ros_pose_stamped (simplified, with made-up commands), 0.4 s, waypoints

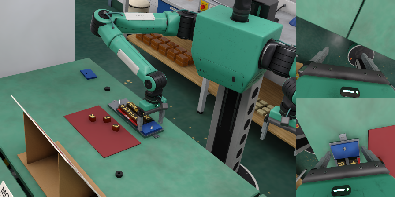R 468 -111 39, 0 0 -100, 97 -24 0, 102. L 468 424 232, 0 0 -100, 0 -100 0, 110. Base. Camera 1672 720 1055, -70 -50 -52, -62 78 9
right_pose: {position: {x: 0.4680, y: -0.1110, z: 0.0392}, orientation: {x: -0.787, y: -0.617, z: 0.000, w: 0.003}}
right_gripper: {position: 0.1016}
left_pose: {position: {x: 0.4684, y: 0.4243, z: 0.2323}, orientation: {x: 1.000, y: 0.000, z: -0.002, w: 0.001}}
left_gripper: {position: 0.1100}
base: {forward: 0.0000, left: 0.0000, turn_left: 0.000}

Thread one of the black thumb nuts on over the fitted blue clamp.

right_pose: {position: {x: 0.5319, y: -0.0904, z: 0.0653}, orientation: {x: -0.732, y: -0.681, z: -0.001, w: 0.004}}
right_gripper: {position: 0.0616}
left_pose: {position: {x: 0.4675, y: 0.4243, z: 0.2328}, orientation: {x: 1.000, y: 0.000, z: -0.001, w: 0.001}}
base: {forward: 0.0001, left: 0.0001, turn_left: 0.000}
